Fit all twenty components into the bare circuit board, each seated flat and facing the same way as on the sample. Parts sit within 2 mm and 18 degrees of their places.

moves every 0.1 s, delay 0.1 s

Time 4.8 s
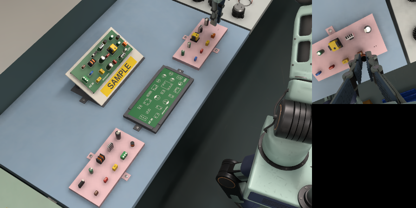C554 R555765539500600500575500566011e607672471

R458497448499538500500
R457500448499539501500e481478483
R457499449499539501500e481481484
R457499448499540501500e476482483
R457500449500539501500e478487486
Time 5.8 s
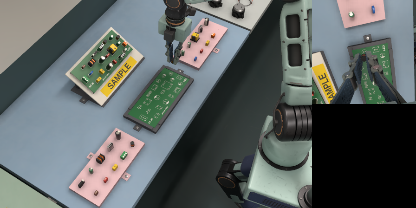C554 R515766491501600500586500449011e586658459

R499514499e499507506
R500512500e499505504
R500509500500500501500
R501506500
R501503501
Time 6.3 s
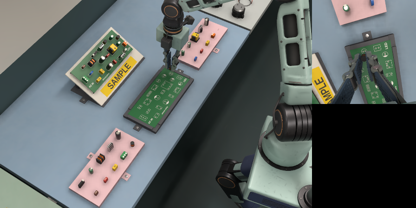C554 R515773491500600500586500448011e586661461

hold
hold
hold
R500505501500500499500
R501509501499500498500
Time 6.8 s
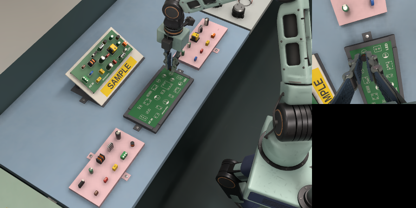C554 R515774491501600500586500448011e586661462

R500510501
R500507501
R500505500
R500505500e502504505
R500505500e504506507
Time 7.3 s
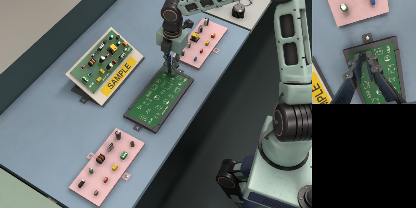C554 R515778491502600499586498448011e585664464

R501506500e504506506
Re502505504
hold
hold
R501502500
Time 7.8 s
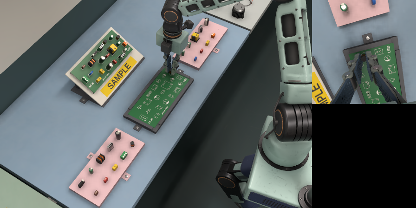C554 R515778491501600500586499448011e586665465

R501498500
R501497500
hold
hold
hold
hold
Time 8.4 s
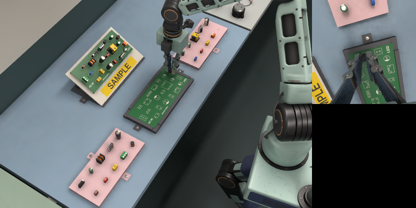C554 R515777491502600499586498448011e586665465

R500501499501500500500
R500502499
R500504500
R500505501
R500505500
hold
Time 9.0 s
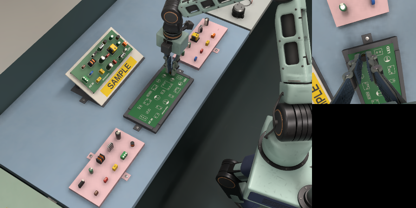C554 R515779491502600500585499448011e586665465

hold
R500500501500500500510
R500500501500500500505
hold
hold
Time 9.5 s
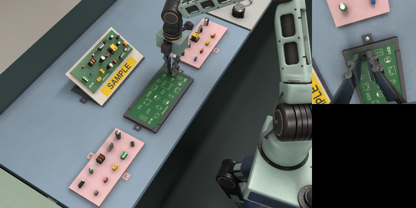C554 R515779491502600500586499448017e586665465

hold
hold
R500496500
R501490501
R504483508
R508479516499500500508
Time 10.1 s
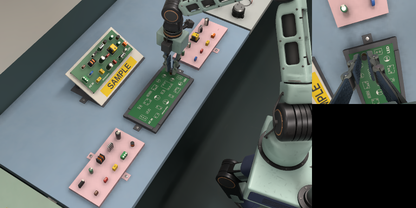C554 R516775493502600500586499448017e587664464

R514478527
R520480538
R524486545
R526493549
R524502547
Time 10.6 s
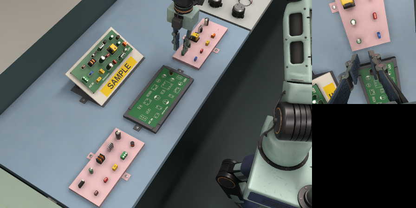C554 R527766514501600499586498448025e595667468

R520508539
R513514526
R507517514
R502518505
R500517501
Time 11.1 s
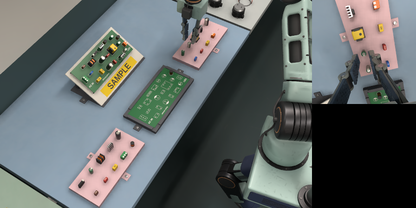C554 R533773526501600499586498448025e596675474

R500516500
R499512500
R499508499
R500504499
hold
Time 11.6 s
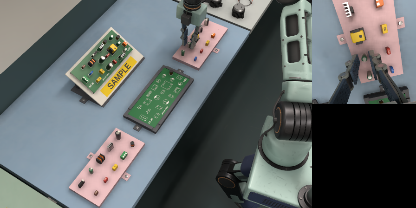C554 R533779526502600499586498448025e596677475

hold
hold
R500500500500500500482
hold
hold
hold
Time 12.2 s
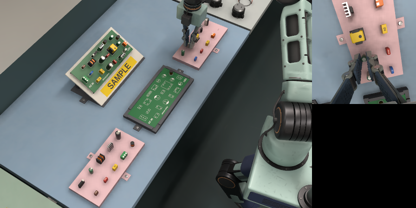C554 R533779526502600499586498448012e596677475

hold
hold
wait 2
R500495500
R500489500
R499482499
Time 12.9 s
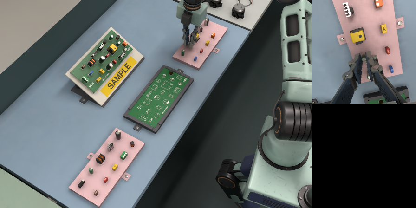C554 R533777526501600499586498448012e596676474

R499478495
R497476485
R495476473
R491479459
R489485447e500471474
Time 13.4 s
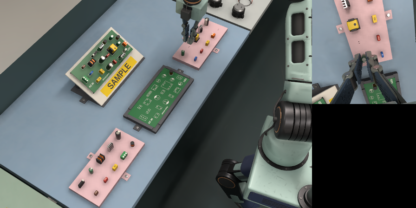C554 R531765514501600500586499448012e598666467

R487493440e497472473
R486498437
R488504442
R490507451
R493511468
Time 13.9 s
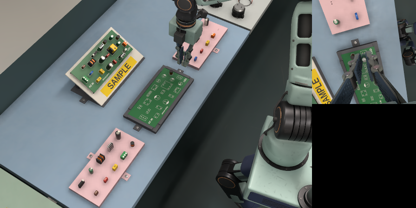C554 R525764484502600500585499448012e595653454

R496513484
R498514495
R499514498
R500512500
R500510501
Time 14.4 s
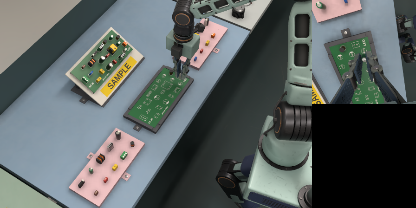C554 R523771479502600499586498448012e593655456

R500507500
R500503500
hold
hold
R500505500
R500509500501500500500
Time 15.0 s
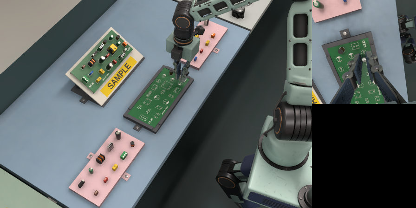C554 R523773479502600499585498448012e592656457

R500510500
R500508499
R500507500
R500506500
R500503500
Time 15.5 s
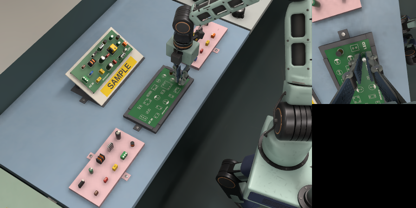C554 R523778479502600500585499448012e591658459

hold
hold
R500500500500500500510
R500500500500500500505
hold
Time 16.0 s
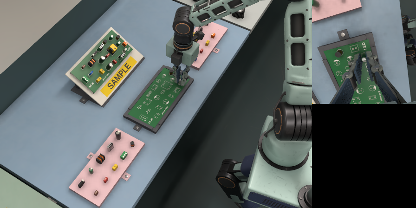C554 R524778479502600500585499448017e591658459

hold
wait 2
R500496501
R501490502500499500500
R505483508500494500500
R510480517500487499511
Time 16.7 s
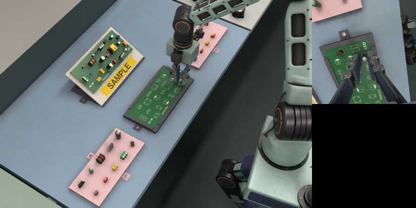C554 R524775480502600500586499450017e593656457

R517479529499479499500
R523481539499471500500
R528487548499465500500
R531494554500461499500
R531499556500459499500
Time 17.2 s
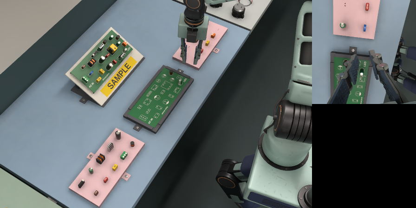C554 R535766500501600500600499499028e607663464

R532500556500459500500
R532500556500458500500
R532502554500459500500
R528506548500464500500
R524510541501469500500
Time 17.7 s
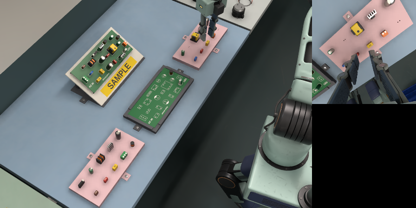C554 R553766530500600498573501569028e617681475

R514514527501479500500
R507517515501489499500
R501518505502496499500
R500519501
R500517500501500500500
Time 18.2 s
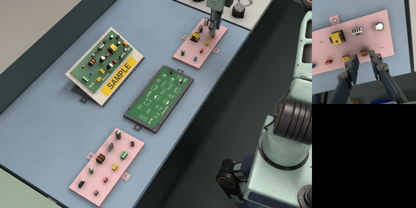C554 R558775540501600499552501586028e618689479

R499514500
R499508500
R500503500
R501501500
hold
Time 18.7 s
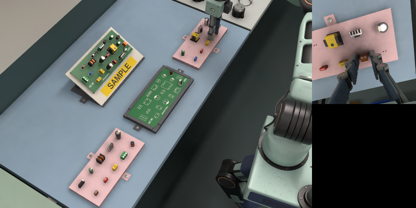C554 R558780540501600499552500586028e618691479

R500500500
hold
R500500500500500500481
R500500500
hold
hold
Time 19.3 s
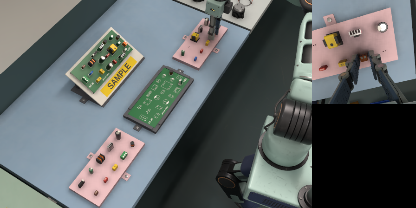C554 R558780540501600499552500586016e618691479

hold
hold
R500500500500500500493
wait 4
R500495500
R500489500
R499482499500501500500
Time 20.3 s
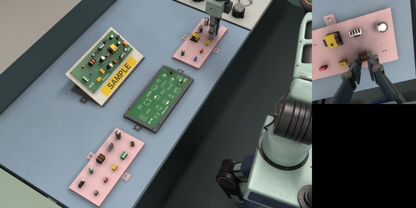C554 R558778540501600499552500586015e618690479

R498478496500503500500
R493476489499508500500
R487476481499515500500
R480480471500524499500
R475485463500532500500
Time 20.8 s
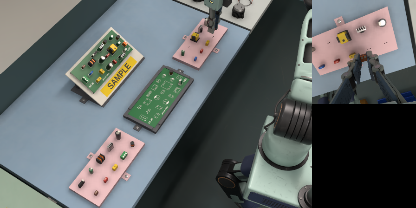C554 R554766534501600499566500575015e616680474

R472492457499536500500
R470498455499538500500
R468501453499539500500
R469500453500539501500
R470500454500540501500
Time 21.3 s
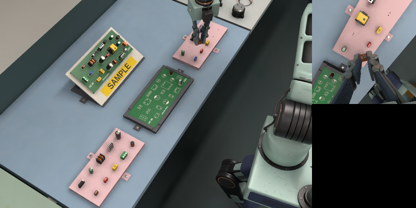C554 R538764510502600499599498515015e607665465

R470500454499539500500
R472503459499535500500
R478507467500529500500
R485510477500519501500
R492512488500510501500
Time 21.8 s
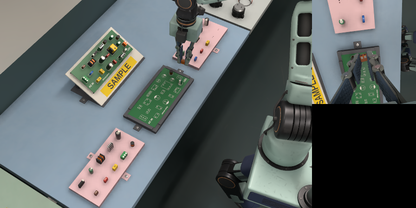C554 R524766488502600500588498453015e595657458

R497514496
R500514500500501500500
R500512500
R500510500
R500507500
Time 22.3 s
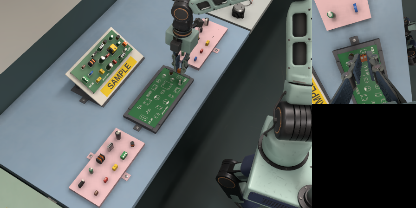C554 R523773486502600500585498448015e593659460

hold
R500500500
hold
hold
R500505500
R500510500
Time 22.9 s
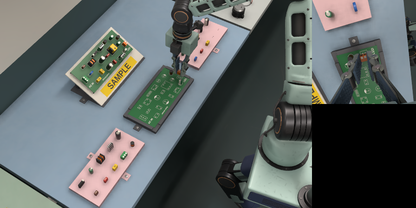C554 R523774487502600500585498448015e592660461

R500510500
R500508500
R500507500
R500506500
R500503500
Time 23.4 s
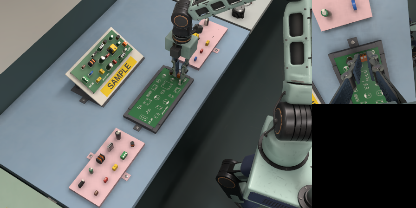C554 R523779487502600500586498448015e591662463

hold
hold
R500501500500500500510
R500501500500500500505
hold
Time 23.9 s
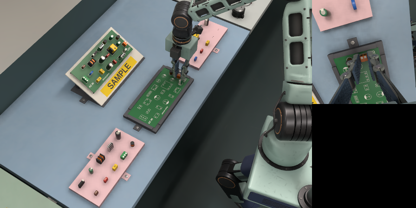C554 R523780487502600500586498448025e591662463

hold
hold
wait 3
R500495500
R501489502
R506483508
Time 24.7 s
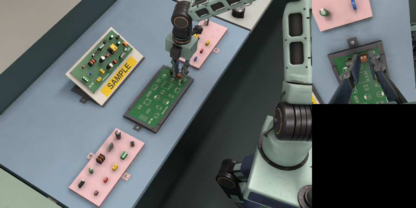C554 R523778487502600500586498448020e592661462

R511479515e510492492
R519478525
R525480533500500500497
R528491536
R526501534
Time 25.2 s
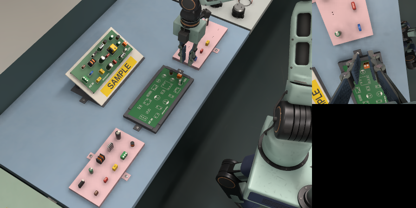C554 R532767499501600500586499448017e601659460

R517511524
R509516513500500500500
R503519505
R501519501
R500517500
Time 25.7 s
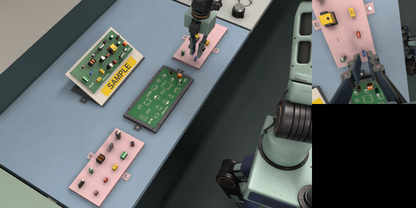C554 R539775508501600499586498448017e603665466

R500513499
R500508500
R500504500
hold
hold
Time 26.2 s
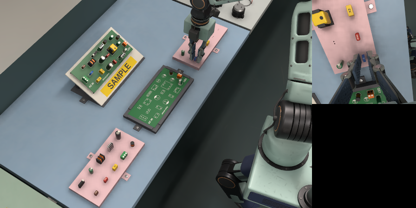C554 R539780508501600499586499448017e602666467

hold
R500500500500500500483
hold
hold
hold
hold
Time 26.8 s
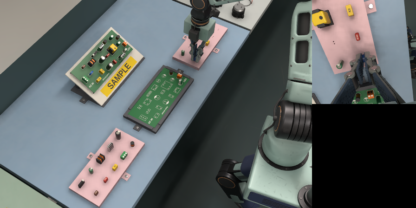C554 R539780508501600499586499448005e602666467

hold
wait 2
R500495500
R500489500
R499482499
R497478496
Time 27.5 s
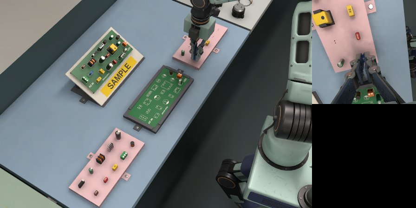C554 R539777508501600499586499448005e603664465

R492476488
R485476479
R476480467
R469486459
R464493453
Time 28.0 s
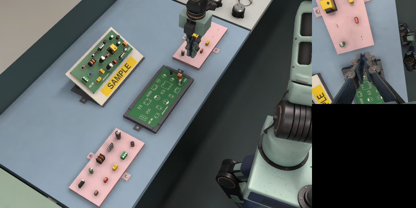C554 R531764496501600500586499448005e598657458

R462498449
R462500448
R462500448
R462501449
R463501450
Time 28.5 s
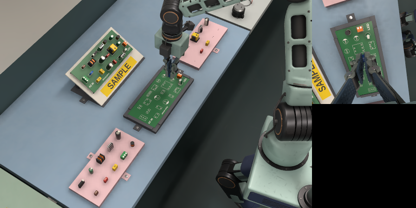C554 R510763469502600500586498448005e583654452

R466503454
R472507462
R481511476
R491513487
R497514495
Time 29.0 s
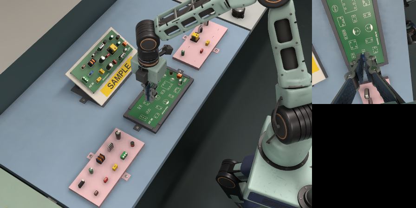C554 R495767449502600500586498448005e571656451

R499513499
R500512501
R500510501
R500506500
R500503500
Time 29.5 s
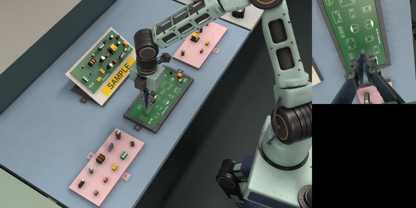C554 R495774449502600500586498448005e569658453

hold
hold
hold
R500504500
R499507500
R499508500
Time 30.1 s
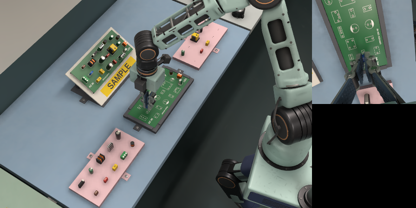C554 R495775449502600500586498448005e568659454

R499507501
R500506501
R500504500
R500504500
R500504500
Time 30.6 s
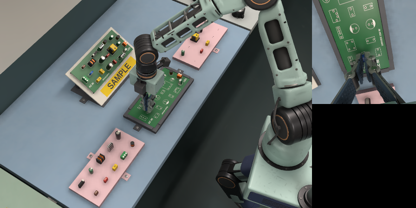C554 R494778449502600500586499448005e567660454

R500503500
hold
hold
R500501500500500500510
R500501500500500500507
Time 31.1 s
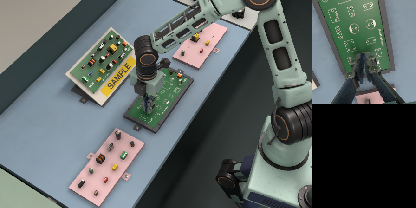C554 R494779449502600500586499448007e566661455

hold
hold
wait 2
R500495500
R500489499
R500483498500499500500
